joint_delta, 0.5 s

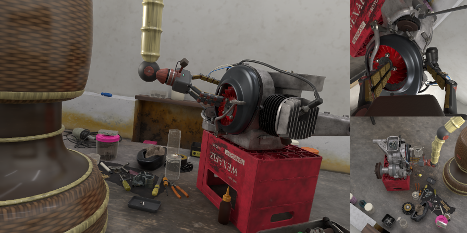R joints 12 54 70 55 30 -78 -147, 622 -266 468, 73 -66 -19, 64 55 54, 110. Torso joints 29. Camera -237 -807 538, 74 65 -18, 67 -74 10

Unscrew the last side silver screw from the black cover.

R513502499500489501499500
